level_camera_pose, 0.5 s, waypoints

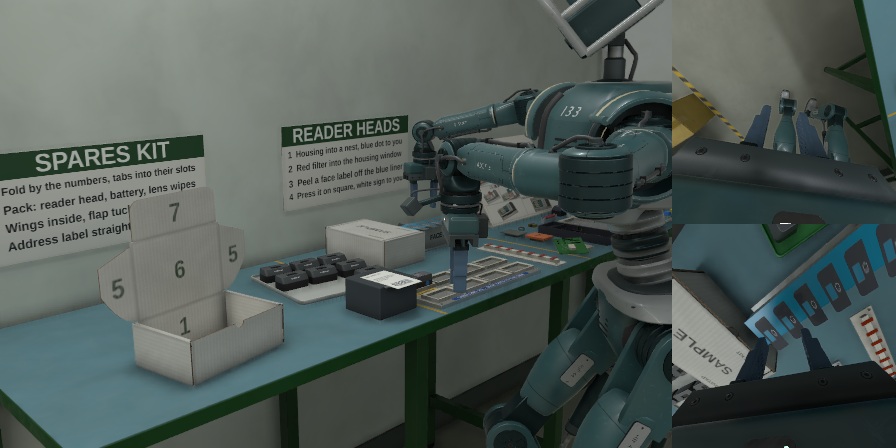R 244 407 2030, -1 100 0, 95 1 31, 46. L 198 365 1158, 0 100 1, 3 0 100, 36. Base. Camera 1346, 0 22 98, 100 2 0
R561602758499600500595501531046 L549591539500600501503500600036 B500500500

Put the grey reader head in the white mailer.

L549591540 B451422558
